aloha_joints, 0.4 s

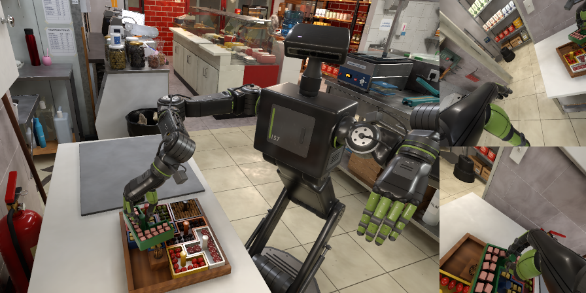R joints 88 23 -86 84 50 -89 88, 606 -105 140, 3 2 -100, 90 -44 1, 6, tips 15 33 124, 24 54 125, 6 53 125, -10 43 56, -22 42 51. L joints 32 84 12 128 90 -99 37, 345 363 304, 0 0 -100, -100 0 0, 96, tips 15 12 123, 21 -106 124, 4 -106 125, -13 -107 122, -28 -104 102. Torso joints 393. Base. Camera 909 440 684, -65 -60 -46, -70 71 7
[0.551, 1.474, 0.214, 2.234, 1.567, -1.723, 0.648, 1.00, 0.015, 0.012, 0.123, 0.021, -0.106, 0.124, 0.004, -0.106, 0.125, -0.013, -0.107, 0.122, -0.028, -0.104, 0.102, 1.532, 0.400, -1.504, 1.469, 0.872, -1.554, 1.528, 0.06, 0.015, 0.033, 0.124, 0.024, 0.054, 0.125, 0.006, 0.053, 0.125, -0.010, 0.043, 0.056, -0.022, 0.042, 0.051, 0.393, 0.000, 0.000, 0.000]

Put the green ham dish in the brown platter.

[0.560, 1.494, 0.200, 2.236, 1.580, -1.707, 0.654, 1.00, 0.015, 0.012, 0.123, 0.021, -0.106, 0.124, 0.004, -0.106, 0.125, -0.013, -0.107, 0.122, -0.028, -0.104, 0.102, 1.505, 0.095, -1.521, 1.045, 0.834, -1.566, 1.637, 0.00, 0.015, 0.044, 0.121, 0.023, 0.051, 0.124, 0.006, 0.046, 0.122, -0.010, 0.042, 0.056, -0.021, 0.041, 0.051, 0.392, 0.000, 0.000, 0.000]
